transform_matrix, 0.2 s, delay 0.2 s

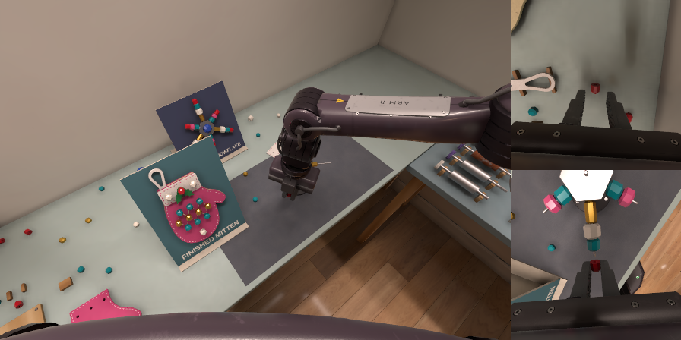R 470 -78 916, 0 0 -100, -37 -93 0, 13. L 275 750 843, 0 0 -100, 89 46 0, 30. Base. Head 2 54. Camera 128 6 1507, 58 1 -82, 3 -100 0
right matrix: 0.928 -0.372 0.004 0.470 -0.372 -0.928 0.000 -0.078 0.004 -0.001 -1.000 0.916; gripper: 0.013
left matrix: -0.461 0.888 0.004 0.275 0.888 0.461 -0.001 0.750 -0.003 0.003 -1.000 0.843; gripper: 0.030
base: 0.000 0.000 0.000
head: 0.028 0.949

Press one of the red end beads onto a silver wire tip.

right matrix: 0.928 -0.372 0.004 0.476 -0.372 -0.928 0.000 -0.080 0.004 -0.001 -1.000 0.916; gripper: 0.000
